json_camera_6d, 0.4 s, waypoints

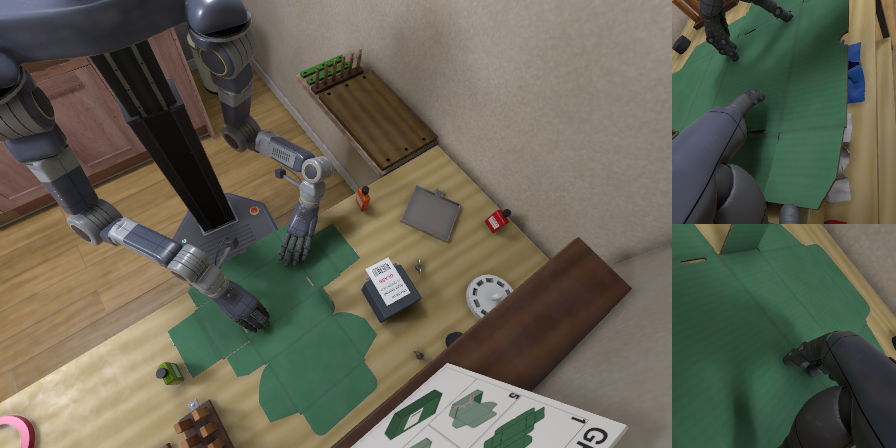R -238 226 914, -5 44 90, 84 51 -20, 96, tips 14 -14 122, 20 101 126, 3 109 123, -12 105 122, -28 103 103. L -117 33 1022, -7 42 90, 36 -84 42, 96, tips 14 -17 107, 27 -144 97, 5 -154 102, -18 -145 98, -38 -123 85. Base. Camera 953, 7 -42 -90
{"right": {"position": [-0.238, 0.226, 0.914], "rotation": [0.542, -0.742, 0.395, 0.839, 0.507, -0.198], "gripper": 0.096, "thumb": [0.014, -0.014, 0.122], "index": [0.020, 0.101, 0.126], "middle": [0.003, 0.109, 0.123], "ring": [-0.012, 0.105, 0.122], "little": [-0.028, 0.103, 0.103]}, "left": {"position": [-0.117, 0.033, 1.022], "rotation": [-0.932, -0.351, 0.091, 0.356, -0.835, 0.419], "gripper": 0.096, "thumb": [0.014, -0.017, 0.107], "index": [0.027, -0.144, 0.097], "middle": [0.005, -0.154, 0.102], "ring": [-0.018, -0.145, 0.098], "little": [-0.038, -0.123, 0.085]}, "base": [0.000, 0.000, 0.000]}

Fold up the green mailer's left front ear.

{"right": {"position": [-0.245, 0.234, 0.938], "rotation": [0.541, -0.745, 0.391, 0.838, 0.517, -0.175], "gripper": 0.089, "thumb": [0.015, 0.002, 0.126], "index": [0.020, 0.098, 0.126], "middle": [0.004, 0.101, 0.125], "ring": [-0.013, 0.105, 0.122], "little": [-0.028, 0.103, 0.103]}, "left": {"position": [-0.128, 0.030, 0.989], "rotation": [-0.931, -0.354, 0.088, 0.357, -0.835, 0.420], "gripper": 0.096, "thumb": [0.016, -0.021, 0.106], "index": [0.027, -0.143, 0.097], "middle": [0.005, -0.153, 0.102], "ring": [-0.018, -0.144, 0.098], "little": [-0.038, -0.123, 0.086]}, "base": [0.000, 0.000, 0.000]}
